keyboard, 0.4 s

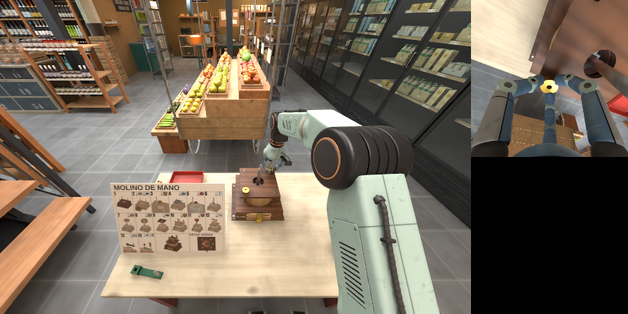R 169 538 528, -1 100 3, -100 -1 8, 21, tips 0 -18 145, 15 9 145, -17 11 145. Base. Head 0 41. Camera 717, 0 66 75, 100 0 0

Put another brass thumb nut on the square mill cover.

> a2 w1 e48 x15 index -1 1 0 middle 2 -1 -2
